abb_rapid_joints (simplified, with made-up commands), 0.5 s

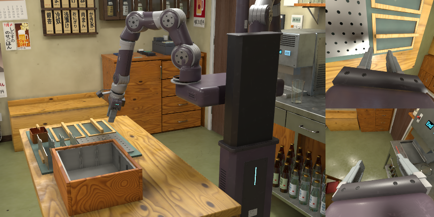R joints 59 1 26 130 122 46 6, 372 -447 1180, 84 -22 -50, -11 -96 24, 94. L joints 41 23 58 86 -35 -11 -105, 380 431 919, 35 16 -92, 93 -19 32, 40. Torso joints 822. Base. Camera -1310 958 1464, 87 -42 -28, -43 -90 0
T_ROB_R: MoveAbsJ [59.4,1.5,26.0,130.1,121.8,46.0,6.0], v10, fine, tool0;
T_ROB_R: g_MoveTo 94.0;
T_ROB_L: MoveAbsJ [40.7,22.6,58.4,86.1,-34.5,-11.1,-104.6], v10, fine, tool0;
T_ROB_L: g_MoveTo 39.9;
Set_torso [821.5];
Set_base [0.0,0.0,0.0];

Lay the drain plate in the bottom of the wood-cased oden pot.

T_ROB_R: MoveAbsJ [59.3,4.3,21.5,132.8,122.8,46.5,4.7], v40, fine, tool0;
T_ROB_L: MoveAbsJ [41.5,8.0,82.6,59.7,-32.9,25.0,-74.4], v300, fine, tool0;
Set_base [-0.1,-0.1,0.0];
